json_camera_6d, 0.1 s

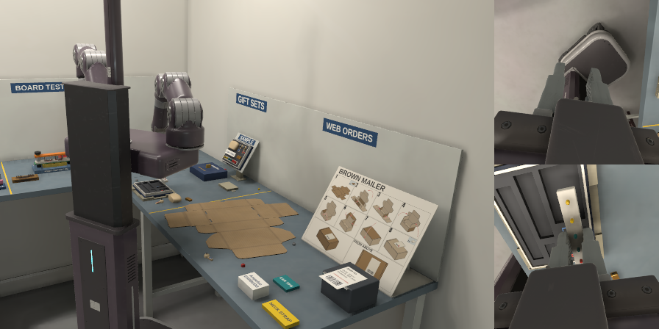R -391 47 2045, -3 95 30, 85 -13 50, 18. L -661 34 1952, -4 96 29, 99 -1 14, 30. Base. Camera 742, 4 -95 -29
{"right": {"position": [-0.391, 0.047, 2.045], "rotation": [-0.520, -0.270, 0.810, 0.854, -0.132, 0.504], "gripper": 0.018}, "left": {"position": [-0.661, 0.034, 1.952], "rotation": [-0.140, -0.295, 0.945, 0.989, -0.005, 0.145], "gripper": 0.030}, "base": [0.000, 0.000, 0.000]}

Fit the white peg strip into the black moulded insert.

{"right": {"position": [-0.443, 0.056, 2.021], "rotation": [-0.520, -0.269, 0.811, 0.854, -0.128, 0.505], "gripper": 0.009}, "left": {"position": [-0.661, 0.034, 1.951], "rotation": [-0.140, -0.296, 0.945, 0.989, -0.007, 0.145], "gripper": 0.030}, "base": [0.000, 0.000, 0.000]}
